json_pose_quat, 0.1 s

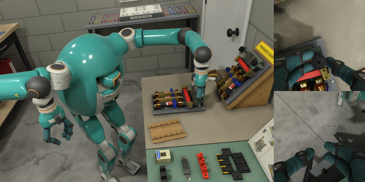R 330 -406 173, 0 0 -100, -5 100 0, 17, tips 0 -17 145, 12 16 146, -12 16 147. L 567 191 77, 0 0 -100, 38 -93 0, 19, tips 0 19 145, 12 -17 146, -12 -16 146. Base. Camera 964 -596 772, -59 56 -59, 74 66 -11
{"right": {"position": [0.330, -0.406, 0.173], "rotation": [0.001, 0.025, -1.000, 0.000], "gripper": 0.017, "thumb": [0.000, -0.017, 0.145], "index": [0.012, 0.016, 0.146], "middle": [-0.012, 0.016, 0.147]}, "left": {"position": [0.567, 0.191, 0.077], "rotation": [0.000, 0.981, 0.192, 0.001], "gripper": 0.019, "thumb": [0.000, 0.019, 0.145], "index": [0.012, -0.017, 0.146], "middle": [-0.012, -0.016, 0.146]}, "base": [0.000, 0.000, 0.000]}

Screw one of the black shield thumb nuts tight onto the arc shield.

{"right": {"position": [0.330, -0.405, 0.172], "gripper": 0.016}, "left": {"position": [0.567, 0.192, 0.076], "rotation": [0.000, 0.999, 0.049, 0.001], "gripper": 0.002, "thumb": [0.000, 0.005, 0.140], "index": [0.012, -0.008, 0.142], "middle": [-0.012, -0.008, 0.143]}}
